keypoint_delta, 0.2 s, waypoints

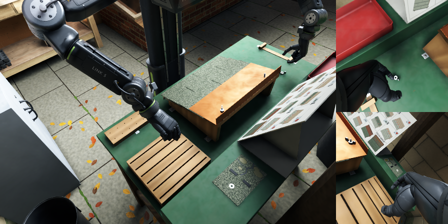R -44 624 429, 0 100 1, 84 0 -54, 29, tips 12 10 104, 13 68 105, 5 36 62, -8 34 56, -18 33 50. L 532 707 911, -58 76 29, -51 -62 60, 19, tips 13 -17 105, 13 -60 106, 5 -36 62, -8 -34 56, -18 -33 50. Base. Camera 1625, -6 76 65, 100 8 0

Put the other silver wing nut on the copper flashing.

R500500500500500500500500500t500500500i500500500m500500499r500500499l500500500 L491491499528525503531519487t500500500i500504500m500500500r500500499l500500500 B500500500
